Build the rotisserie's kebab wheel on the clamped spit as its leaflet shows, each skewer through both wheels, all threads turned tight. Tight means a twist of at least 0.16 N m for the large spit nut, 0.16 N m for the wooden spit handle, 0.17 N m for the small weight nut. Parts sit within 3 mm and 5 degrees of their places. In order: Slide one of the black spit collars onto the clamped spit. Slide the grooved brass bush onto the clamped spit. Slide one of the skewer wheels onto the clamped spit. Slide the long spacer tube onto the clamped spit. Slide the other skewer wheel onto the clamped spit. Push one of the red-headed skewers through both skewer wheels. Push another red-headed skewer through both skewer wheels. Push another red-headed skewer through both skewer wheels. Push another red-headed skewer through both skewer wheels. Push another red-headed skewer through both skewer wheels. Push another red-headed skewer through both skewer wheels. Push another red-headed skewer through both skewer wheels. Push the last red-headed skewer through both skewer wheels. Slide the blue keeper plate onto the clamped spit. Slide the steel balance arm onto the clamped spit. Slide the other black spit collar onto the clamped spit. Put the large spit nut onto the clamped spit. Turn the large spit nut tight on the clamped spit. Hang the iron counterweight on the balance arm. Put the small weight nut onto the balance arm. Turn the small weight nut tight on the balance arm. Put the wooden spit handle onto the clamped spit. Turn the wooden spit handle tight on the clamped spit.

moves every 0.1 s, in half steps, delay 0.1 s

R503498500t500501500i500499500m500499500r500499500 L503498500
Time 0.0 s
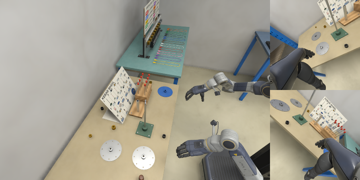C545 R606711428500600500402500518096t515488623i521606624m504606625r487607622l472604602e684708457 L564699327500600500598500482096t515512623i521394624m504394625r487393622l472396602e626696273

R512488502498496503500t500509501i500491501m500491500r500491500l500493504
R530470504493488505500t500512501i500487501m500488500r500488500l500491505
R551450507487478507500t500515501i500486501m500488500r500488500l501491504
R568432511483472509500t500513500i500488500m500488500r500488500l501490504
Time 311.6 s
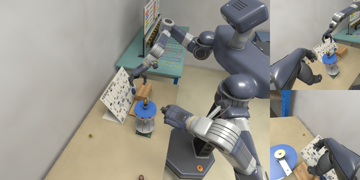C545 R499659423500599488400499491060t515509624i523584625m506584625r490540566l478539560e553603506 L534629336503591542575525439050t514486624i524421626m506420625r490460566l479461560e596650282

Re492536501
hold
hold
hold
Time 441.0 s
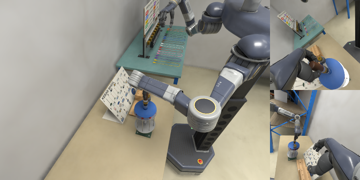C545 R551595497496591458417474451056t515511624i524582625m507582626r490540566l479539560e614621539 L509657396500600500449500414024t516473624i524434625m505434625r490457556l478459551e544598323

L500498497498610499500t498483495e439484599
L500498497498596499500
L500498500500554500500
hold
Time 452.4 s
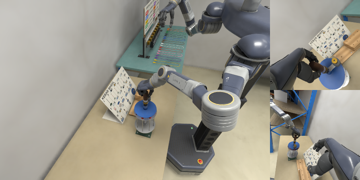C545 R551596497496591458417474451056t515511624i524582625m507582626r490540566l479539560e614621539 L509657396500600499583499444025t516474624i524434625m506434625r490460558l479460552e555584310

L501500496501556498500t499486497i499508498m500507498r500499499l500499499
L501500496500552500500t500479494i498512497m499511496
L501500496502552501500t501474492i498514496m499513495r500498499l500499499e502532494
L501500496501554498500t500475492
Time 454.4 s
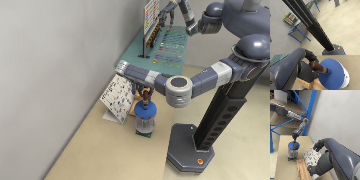C545 R551595497496591458417474451056t515511624i524582625m507582626r490540566l479539560e614621539 L509657396500600500404500473024t514473624i525434625m506434625r490457556l478458551e534594339

Lt500487497i498508498m500508497
L500498497500498500500t500496499i499503499m500503499
L501498498500488500500t500501500i500499500m500499500
L501498498500452500500t500502500i500498500m500498500
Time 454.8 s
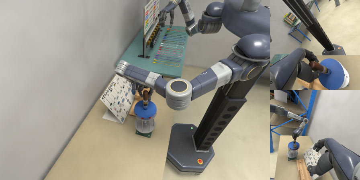C545 R551595497496591458417474451056t515511624i524582625m507582626r490540566l479539560e614621539 L509657396500600500404500472026t514473624i525433625m506432626r490457556l478458551e535598339

L501500498500416500500t500503500i500497500m500497500
L502500497500398500500t500504500i500497500m500496500
L504498495500394500500i499496500r500500503l501502502e564522413
L505498497502392501500t501503500r500501504l500501503e568512418
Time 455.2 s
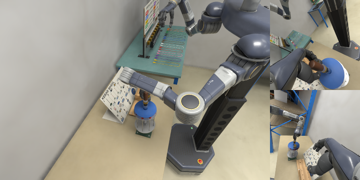C545 R551596497497591458417474451056t515511624i524582625m507582626r490540566l479539560e614621539 L508657396500600499440499420033t514477624i525429626m506428626r490457556l478458551e542603326

L504498498502392501500r500502507l501502506e565498429
L504498501503400500500i499500500r500501504
L503498502503408500500i500501500r500499503l500500502e535442459
L503498502500420500500r500500502l500500502e513392474
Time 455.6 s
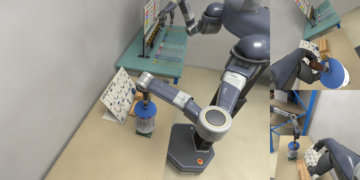C545 R551595496496591458417474451056t515511624i524582625m507582626r490540566l479539560e614621539 L509657396500600500513500401037t515479624i523427626m506427626r490459563l479461557e556603311

L504500498500432500500r500500502e501398496
L504500498500440500500l501501502
L504500501500442500500r500501501e494464508
L504500501502440501500r500501501l500500501
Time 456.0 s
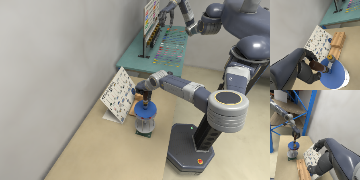C545 R551595497497591458417474451056t515511624i524582625m507582626r490540566l479539560e613621539 L509657395500600499560499420036t515479624i524428626m506427626r490459565l479461559e558582308

L503500500502438501500r500501501
L501498498500438500500
L500498500500430500500
L500498500500412500500
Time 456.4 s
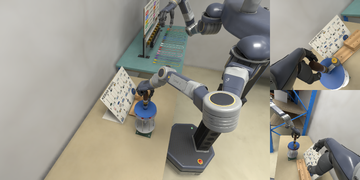C545 R551595496496591458417474451056t515511624i524582625m507582626r490540566l479539560e613621539 L509657396501600500590499456036t515479624i524428626m506427626r490460566l478461559e555585310

L500498500500396500500e433542574
L500500500499390502500
L502500501499408502500e441530586
L506500499497450500500
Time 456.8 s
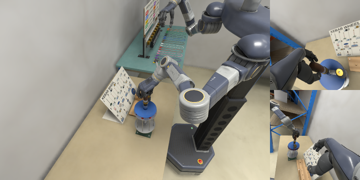C545 R551595497497591458417474451056t515511624i524582625m507582626r490540566l479539560e614621539 L509657396500600501596500529036t515479624i524428626m506427626r490460566l478461560e543595323

hold
L504500495
hold
hold
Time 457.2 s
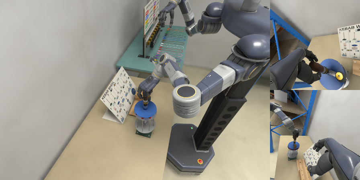C545 R551595497496591458417474451056t515511624i524582625m507582626r490540566l479539560e614621539 L509657396500600500591500542036t515479624i524428626m506427626r490460566l478461560e539596329

Lt500498501i500503500m500503500
Lt500496501i500506500m500506500
Lt500495500i500506500
Lt500494500i500505500m500505500
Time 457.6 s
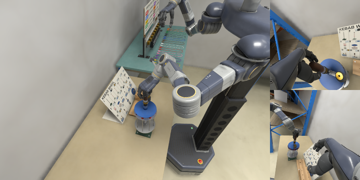C545 R551596497497591458417474451056t515511624i524582625m507582626r490540566l479539560e614621539 L509657396500600500591500542030t515477625i524432626m506432626r490460566l478461560e539596330

Lt501491498i499504499m500503498
Lt502480494i499509497m500508496r500500497l501500498
L501500498500502500500t503474491i498512496m500511495
L500498497500536500500t502476492r500500497l501500497
L500498497501580498500t502476492i498513496m500511496r500500497e548472423
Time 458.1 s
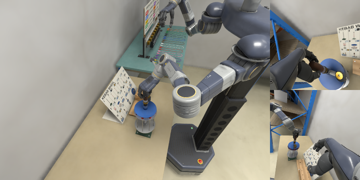C545 R551595497496591458417474451056t515511624i524582625m507582626r490540566l479539560e614621539 L509657396500600499593500538024t515473624i524434625m506434625r490460563l479461558e539596330

L501498496503604500500r500500497l501500497
L502500497502608501500t502477493i498512497r500500497e568456421
L502500497502594501500t502478493i498511497m499509497r500500497l500500498
L502500497500576500500t501480494i498510497l500500498e535448469
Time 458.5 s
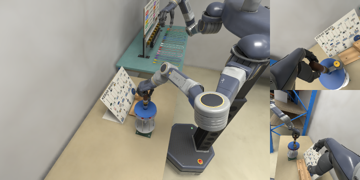C545 R551595496496591458417474451056t515511624i524582625m507582626r490540566l479539560e614621539 L509657396501600499594499465024t516473624i524434625m506434625r490460560l480461554e551589313

L502500497500566500500t500482495m500508498r500499498l500499498e519440489
L502498497502562501500t500483495i499510497m500507498
L501498496502556501500r499499498l500499499
L501500496502554501500t500484496i499509498r499499499l500499499e504510495
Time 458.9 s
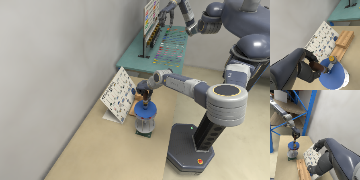C545 R551596497497591458417474451056t515511624i524582625m507582626r490540566l479539560e614621539 L509657396500600499566499425024t516473624i524434625m506434625r491459558l479460552e556578310

L500498497502554501500
Re497500500 L500498497500556500500t500485496r500498499l500499499e498560496
L500500497500568500500t499485496m500506498
L500500497500580500500t499487496i499508497e475566521
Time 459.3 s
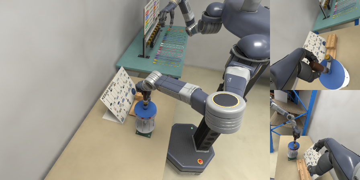C545 R551595497496591458417474451056t515511624i524582625m507582626r490540566l479539560e614621539 L509657396500600499530499404024t516473624i524434626m506434625r490458556l478459551e557584308

L500500497501592498500t499487497i499508498
L500500497500602500500e441530561
L500500497500608500500t499484495i498510497m500507497
L500498497500610500500t499483495i498511497m500508497e432500589
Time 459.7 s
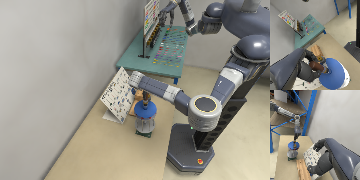C545 R551596497496591458417474451056t515511624i524582625m507582626r490540566l479539560e613621539 L509657396499600500460500408025t516473624i525433626m506434625r490457556l478458551e549596316

L501500498500610500500t499484496
L501500498499608502500t499483495e445488597
L501498498498580499500
L500498497498538499500
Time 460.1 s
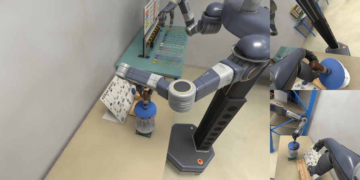C545 R551595497496591458417474451056t515511624i524582625m507582626r490540566l479539560e614621539 L509657396500600500405500469024t515473624i524433626m506434625r490457556l478458551e535595338

hold
hold
hold
Le500510503
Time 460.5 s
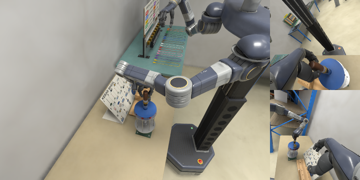C545 R551595497496591458417474451056t515511624i524582625m507582626r490540566l479539560e614621539 L509657396500600500404501473024t515473624i524434626m506434625r490457556l478458551e534595340

Lt500484496e500520503
Lt500487496i498509497m500507498e504528501
L501498498499498502500t500494499i499504499m500503499
L501498498499492502500t500501500i500499500m500499500e500496497
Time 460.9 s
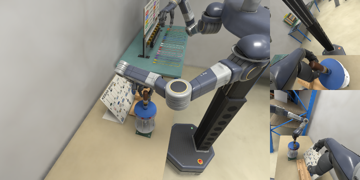C545 R551595497496591458417474451056t515511624i524582625m507582626r490540566l479539560e614621539 L509657396500600500404500473025t515473624i524433625m506433625r490457556l478458551e535599340

L501498498500460500500t500502500i500498500m500498500e511496470
L502500497500422500500t500503500i500497500m500497500
L504500495500402500500t500504500i500497500m500496500
L502498494502394501500i500496500r500501502l500500502
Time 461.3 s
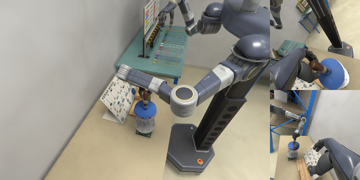C545 R551596497497591458417474451056t515511624i524582625m507582626r490540566l479539560e614621539 L509657396500600499422500437030t514476624i524430626m506430625r490457556l478458551e538600332

L504498495502392501500i500498500r500502506l500501503
L504498498502392501500l501503504e569508427
L503498500500398500500r500501503l501502505
L502498501500408500500r500500502l500500503e543456452
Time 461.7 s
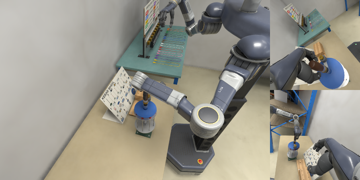C545 R551595496496591458417474451056t515511624i524582625m507582626r490540566l479539560e614621539 L509657395500600499492499400036t514478624i524427626m506428625r490459562l479461555e553604314

L502500501502418501500r500500502l500500503e523416467
L503500500502428501500r500500502
L506500499500438500500r500500502e501430496
L506500499500442500500r500500502l500500501
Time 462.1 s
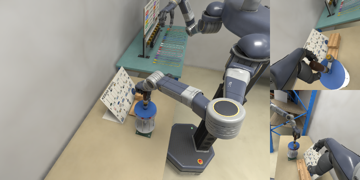C545 R551596496497591458417474451056t515511624i524582625m507582626r490540566l479539560e614621539 L509657396500600499554499416036t514478624i524427626m506428625r490460564l479461558e558586307

L506500499500440500500r500500502
L504498501500438500500
L500498500500436500500
L500498500500430500500
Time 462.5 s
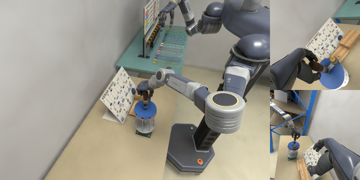C545 R551595497496591458417474451056t515511624i524582625m507582626r490540566l479539560e614621539 L509657396501600499583499444036t514478624i524427626m506428625r490460566l478461559e557584309

L501500498499414502500e453546547
L500500500499398502500e434540570
L500498500499392502500
L502498501499404502500e441536583
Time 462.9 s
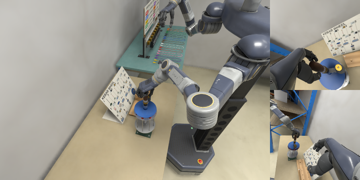C545 R551595496496591458417474451056t515511624i524582625m507582626r490540566l479539560e614621539 L509657396500600501600499508036t514478624i524427626m506428625r490460566l478461559e548593318

L503500500497444500500
L504500498498482499500
hold
hold
